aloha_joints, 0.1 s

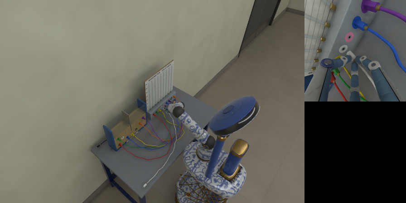R joints -10 55 -49 104 -65 -47 -109, 649 -198 66, 68 0 -73, -73 0 -68, 10, tips 0 -19 146, 9 4 150, -10 4 150. Torso joints 569. Base. Camera -269 986 1768, 47 -50 -72, -75 -66 -3
[-0.177, 0.964, -0.847, 1.818, -1.133, -0.817, -1.902, 0.07, 0.000, -0.019, 0.146, 0.009, 0.004, 0.150, -0.010, 0.004, 0.150, 0.569, 0.000, 0.000, 0.000]

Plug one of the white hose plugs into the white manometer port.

[-0.175, 0.964, -0.846, 1.812, -1.138, -0.818, -1.898, 0.00, 0.000, -0.020, 0.146, -0.005, 0.001, 0.143, 0.005, 0.002, 0.143, 0.569, 0.000, 0.000, 0.000]
